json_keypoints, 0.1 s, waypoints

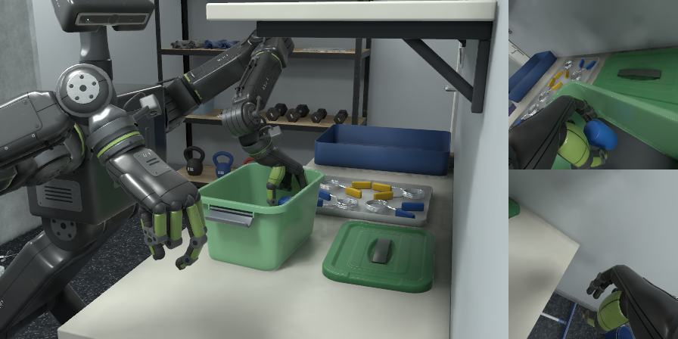R 393 -376 196, -1 0 -100, 100 -10 -1, 24, tips 15 27 124, 23 66 126, 6 66 125, -10 40 66, -22 39 59. L 389 143 81, 6 -11 -99, -61 -79 5, 53, tips 15 -13 124, 23 -80 125, 6 -81 125, -10 -41 62, -21 -39 57. Base. Camera 711 -925 487, -34 90 -28, 94 35 0
{"right": {"points": [393.9, -376.1, 315.8, 371.2, -373.8, 196.0, 415.3, -378.2, 195.7], "thumb": [14.8, 27.1, 124.3], "index": [23.3, 66.3, 125.7], "middle": [5.9, 66.4, 125.3], "ring": [-9.9, 40.1, 66.3], "little": [-21.7, 39.1, 59.4]}, "left": {"points": [382.4, 156.1, 200.4, 367.1, 114.3, 83.2, 411.4, 172.0, 79.4], "thumb": [14.7, -12.6, 124.2], "index": [23.3, -80.5, 125.3], "middle": [6.2, -80.5, 125.0], "ring": [-10.1, -40.9, 61.7], "little": [-21.4, -39.5, 57.1]}, "base": [0.0, 0.0, 0.000]}

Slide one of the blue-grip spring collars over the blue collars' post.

{"right": {"points": [393.4, -375.4, 316.4, 370.2, -373.6, 196.6, 415.0, -377.9, 196.3], "thumb": [14.6, 26.9, 124.3], "index": [23.3, 66.5, 125.7], "middle": [5.9, 66.6, 125.4], "ring": [-10.0, 40.1, 66.5], "little": [-20.5, 39.1, 59.5]}, "left": {"points": [383.7, 155.0, 233.6, 367.0, 113.2, 116.4, 411.7, 171.5, 112.4], "thumb": [14.7, -12.9, 124.2], "index": [23.3, -80.3, 125.2], "middle": [6.2, -80.6, 124.9], "ring": [-10.1, -40.9, 63.7], "little": [-20.8, -39.4, 57.5]}, "base": [0.3, -0.5, 0.000]}
